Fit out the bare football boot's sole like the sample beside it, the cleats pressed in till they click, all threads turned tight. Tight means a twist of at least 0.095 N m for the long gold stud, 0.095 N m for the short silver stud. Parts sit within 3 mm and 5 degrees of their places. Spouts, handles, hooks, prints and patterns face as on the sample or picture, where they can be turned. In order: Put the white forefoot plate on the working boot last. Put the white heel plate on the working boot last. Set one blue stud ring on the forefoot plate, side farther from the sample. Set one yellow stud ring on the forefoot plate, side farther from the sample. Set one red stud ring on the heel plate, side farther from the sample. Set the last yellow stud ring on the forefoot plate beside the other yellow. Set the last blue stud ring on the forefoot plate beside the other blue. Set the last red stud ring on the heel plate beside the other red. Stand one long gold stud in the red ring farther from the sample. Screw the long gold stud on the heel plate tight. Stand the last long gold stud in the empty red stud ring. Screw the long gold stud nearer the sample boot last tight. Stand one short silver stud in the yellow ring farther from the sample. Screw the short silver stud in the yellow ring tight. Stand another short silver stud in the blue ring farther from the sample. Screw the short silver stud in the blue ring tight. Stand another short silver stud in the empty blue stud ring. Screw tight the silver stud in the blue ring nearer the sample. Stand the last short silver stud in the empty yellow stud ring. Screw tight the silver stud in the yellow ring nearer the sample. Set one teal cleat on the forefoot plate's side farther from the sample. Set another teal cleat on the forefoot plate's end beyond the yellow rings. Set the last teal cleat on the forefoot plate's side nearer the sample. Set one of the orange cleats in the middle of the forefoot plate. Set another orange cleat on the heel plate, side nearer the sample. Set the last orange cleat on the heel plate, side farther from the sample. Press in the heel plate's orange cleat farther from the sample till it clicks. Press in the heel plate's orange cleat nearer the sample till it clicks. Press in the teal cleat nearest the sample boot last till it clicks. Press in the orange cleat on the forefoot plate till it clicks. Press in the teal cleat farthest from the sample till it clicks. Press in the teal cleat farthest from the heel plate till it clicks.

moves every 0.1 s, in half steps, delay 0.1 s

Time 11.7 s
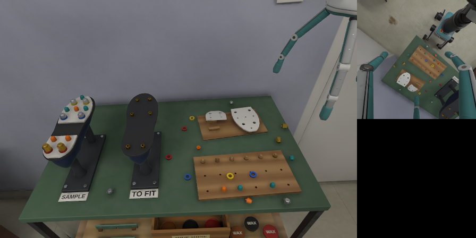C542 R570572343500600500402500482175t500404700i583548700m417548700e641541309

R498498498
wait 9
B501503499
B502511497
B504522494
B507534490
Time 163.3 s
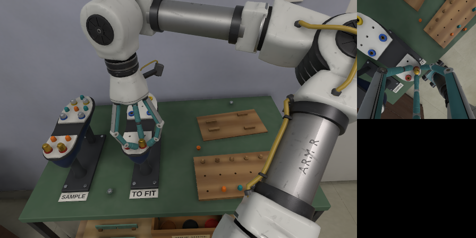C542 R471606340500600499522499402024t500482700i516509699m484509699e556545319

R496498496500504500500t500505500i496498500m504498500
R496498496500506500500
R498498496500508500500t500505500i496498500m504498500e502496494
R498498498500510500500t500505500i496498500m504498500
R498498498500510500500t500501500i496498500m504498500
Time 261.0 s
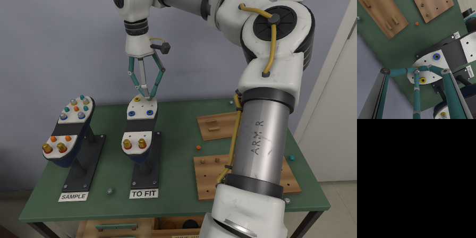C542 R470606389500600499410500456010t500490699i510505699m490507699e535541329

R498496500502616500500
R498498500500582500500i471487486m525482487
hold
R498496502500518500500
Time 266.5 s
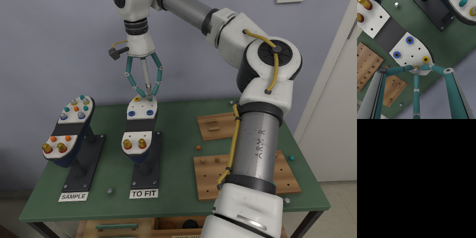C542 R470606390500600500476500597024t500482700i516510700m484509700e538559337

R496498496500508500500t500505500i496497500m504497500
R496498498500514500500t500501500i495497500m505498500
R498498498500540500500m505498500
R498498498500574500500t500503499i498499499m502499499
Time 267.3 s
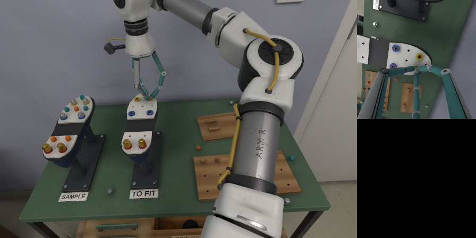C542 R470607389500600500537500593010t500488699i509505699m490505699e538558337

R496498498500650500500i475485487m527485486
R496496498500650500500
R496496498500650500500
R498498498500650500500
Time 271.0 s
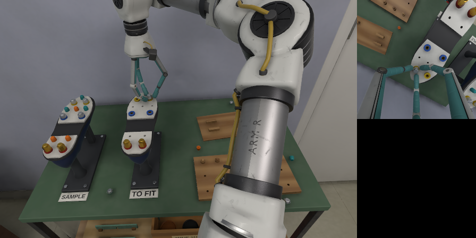C542 R470607389500600500401500488022t500482699i515509699m485508699e535540328

R498498498502354500500t500499501m499501501e506524514
R498496496502352500500
R498496496500350500500
R498498496500350500500
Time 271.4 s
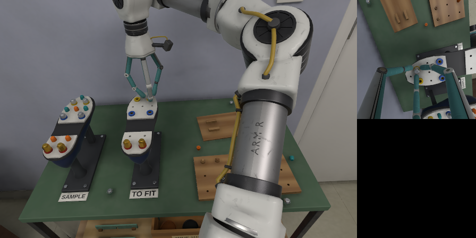C542 R470607390500600500438500421024t500481700i516509699m484509700e536544330

R498498498500350500500
R498498498500350500500
R498496498502350500500e504524512
R498498498502350500500
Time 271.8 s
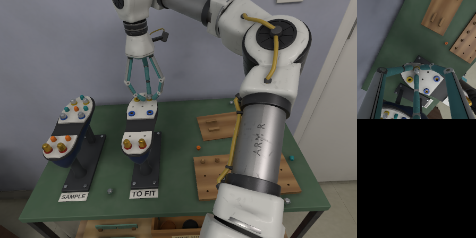C542 R470607389500600500516500401025t500481700i516509699m484509700e537548332

R498498498502352500500
R498498498500350500500
R498498498500350500500e500520512
R498498498500350500500
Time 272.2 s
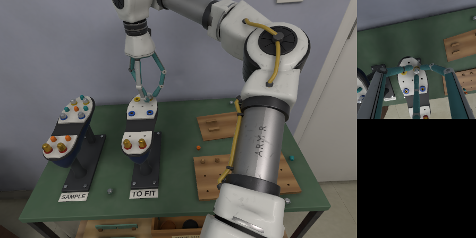C542 R470607389500600500583500444025t500481700i516509699m484509700e538552334

R498498496500350500500
R498498496500350500500
R498498498500350500500
R498498498500350500500
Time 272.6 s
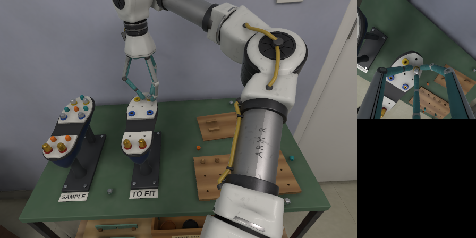C542 R470607389500600500597500523025t500481700i516509699m484509700e538555335

R498498498502352500500e500516508
R498498498502352500500
R498498498500352500500
R498498498500358500500
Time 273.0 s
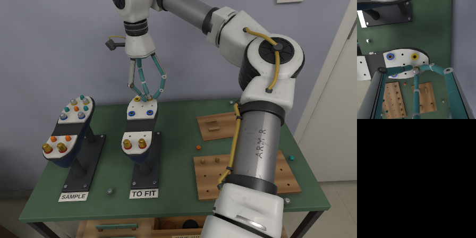C542 R470607390500600500550500587025t500481700i516509699m484509700e538557336

R498498498500374500500
R498496498500412500500
hold
hold
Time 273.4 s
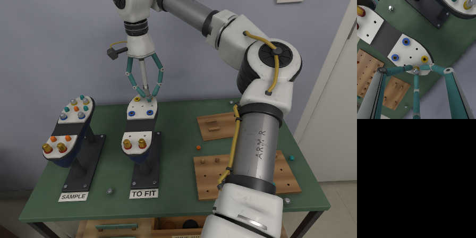C542 R470607389499600500481500598025t500481700i516509699m484509700e538560338

hold
R498498498
hold
Rt500506500i496498500m505497500
R498498498500504500500
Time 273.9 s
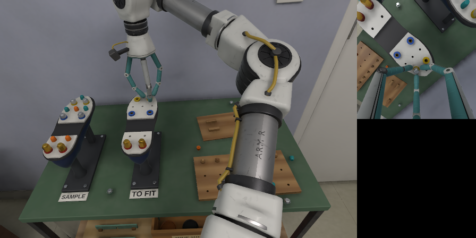C542 R470607389500600499473500596025t500481700i516509699m484509700e538560338

R498498498500506500500t500506500i496498500m505497500
R498498498500508500500t500501500i496498500m505497500
R496498498500526500500i496498500m501499499
R496498498500558500500t500503499i499500500m502499499e498492498
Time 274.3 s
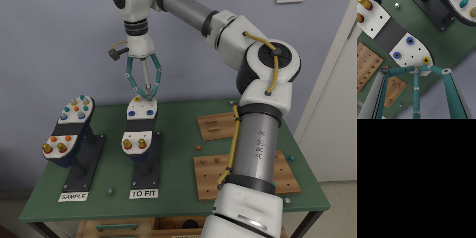C542 R470607389499600499476501597014t500486700i511507700m489507700e538560338

R496498498500592498500t500511496i490495496m512493495
R498498498502620498500t500518493i483490492m521488491
R498498498502638498500i482489492m521487491
R498496498502646500500
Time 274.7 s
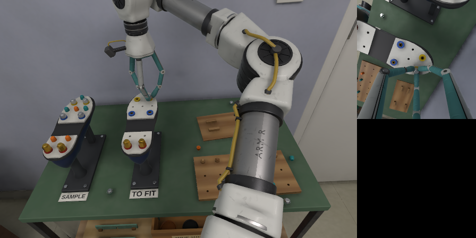C542 R470607389500600499516501599011t500488699i509506699m490506700e538558337

R498496498500650500500t500518493i480488490m523486489e500486494
R498496498500650500500t500520492i477486489m526484487
R496496498500650500500t500522491i475485487m529483485
R496496498502650500500m528483486
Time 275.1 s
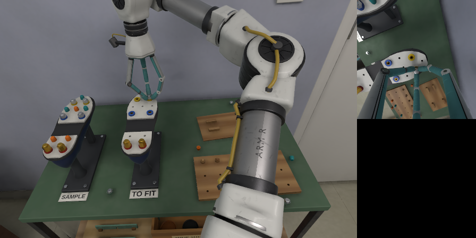C542 R470607389500600500582500557010t500488699i509506699m490506699e538556336

R496496498502650500500i475484487m528482486
R498496498500650500500t500521492e498484494
R496496498500650500500
R496496498500650500500
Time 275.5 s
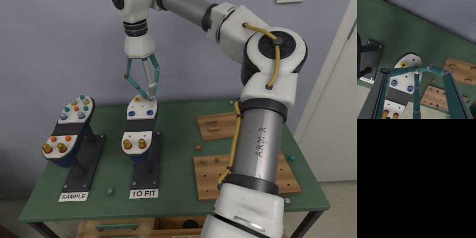C542 R470607389500600500598500478010t500489699i509506699m490507699e538553335

R496496498500650500500
R496496498500650500500e498484492
R496496498502650500500i473484487
R496496498502650498500
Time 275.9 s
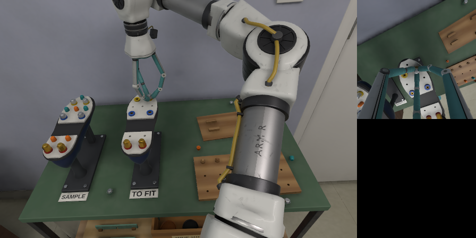C542 R470607389500600500550500414010t500489699i510506699m491507699e537550333

R496496498500650498500e492478490
R496496500500652500500
R496496500500652500500
R496496500502650500500
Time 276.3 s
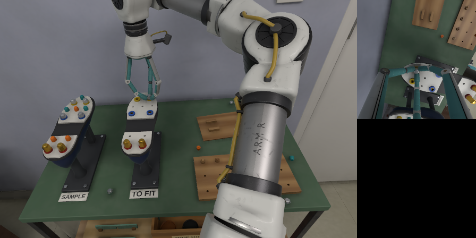C542 R470607389501600500471500404010t500489699i510506699m491507699e536546331

R496496498500650500500i472485486m526480486
R496496498500650500500e492478488
R496496500500646500500
R496496500500636500500
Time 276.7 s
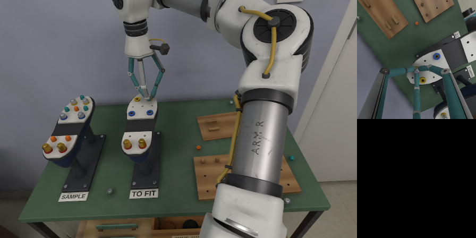C542 R470607389500600499410500457010t500489699i510505699m491506699e536543330

R496496500500608500500
R498496500500568500500
hold
hold
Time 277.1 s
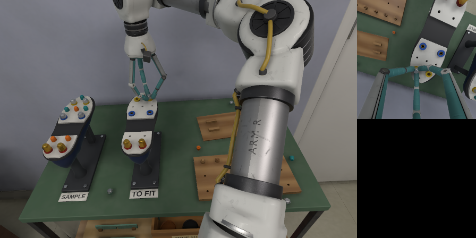C542 R470607389500600499402500519010t500488699i510505699m491506699e534539328

Ri471487486m526482486
hold
R496496498502500500500
Rt500516494i478489490m520486490
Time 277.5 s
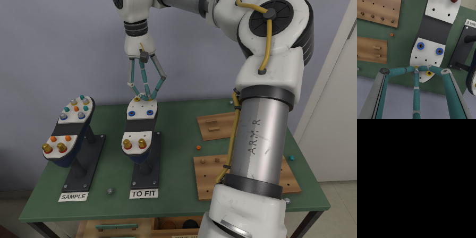C542 R470607389500600499403500524010t500488699i510506699m491506699e534539328

R496496500502496500500t500505498i493496497m507495497
R498496500500492500500t500499500i501500500m500501500
R498496500500490500500i501501500m499501500
R498496498500490500500t500499500i501501500m498501500
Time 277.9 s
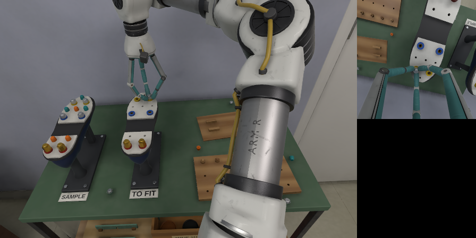C542 R470607389500600500403500523013t500486699i511505699m490506700e534539327

R498496498500490500500t500499500i501501500m498501500
R498496498500486500500t500496500i503503500m495503500
R498498498500458500500t500496500
R498498498500426500500t500498500
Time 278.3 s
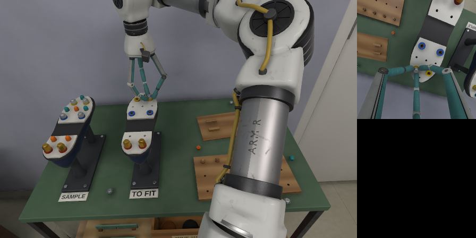C542 R470607390500600500402500518019t500484699i513507699m487508700e534539328

R498498498500392500500i501501500e504522514
R498498498500370500500
R498498498500358500500
R498498496502352500500
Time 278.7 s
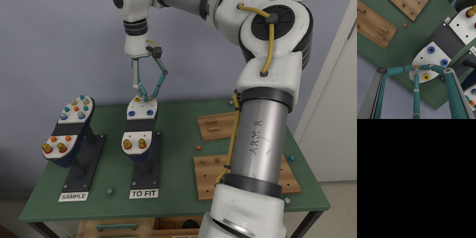C542 R470607390500600499405499469024t500482699i516509699m484510700e535542329

R500498496502352500500
R498498496502350500500e506526514
R498498498500350498500
R498498498500350498500
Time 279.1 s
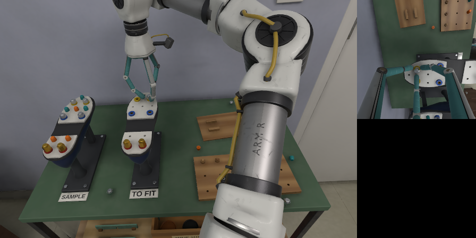C542 R470607389500600500457500410024t500482699i516509700m484510700e537546331

R498498498500350500500
R498496498500350500500e502522512
R498498498500352500500
R498498498500352500500
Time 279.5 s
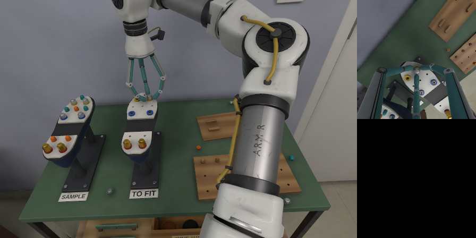C542 R470607389500600500537500407024t500482699i516509700m484510700e537550333

R498498496500350500500
R500498498500350500500
R498496498500350500500e504524508
R498496498500350500500
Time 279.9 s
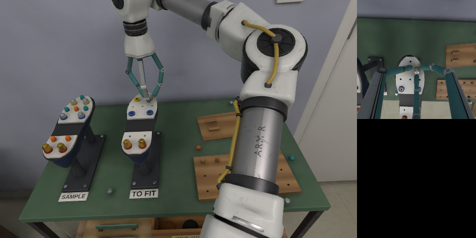C542 R470607390500600500593500463024t500482699i516509700m484510700e538553335

R496498498500350500500
R498498498500350500500e504520506
R498498498500350500500
R498496498500350500500
